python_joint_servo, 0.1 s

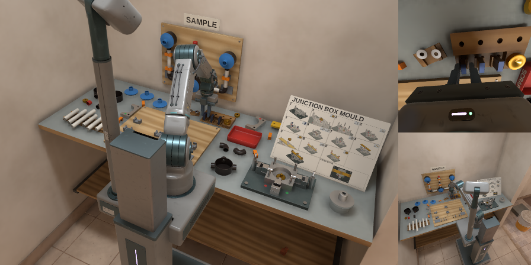R joints -21 51 -12 83 12 48 3, 642 134 890, 0 -1 -100, 2 -100 1, 21. Torso joints 558. Base. Camera -770 -467 1868, 74 33 -58, 43 -90 4
arm.servo_j([-0.363, 0.883, -0.213, 1.447, 0.213, 0.836, 0.060])
arm.gripper.move(0.021)
torso.move(0.558)
base.move(0.000, 0.000, 0.000)

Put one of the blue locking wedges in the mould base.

arm.servo_j([-0.363, 0.882, -0.213, 1.446, 0.212, 0.838, 0.060])
arm.gripper.move(0.000)
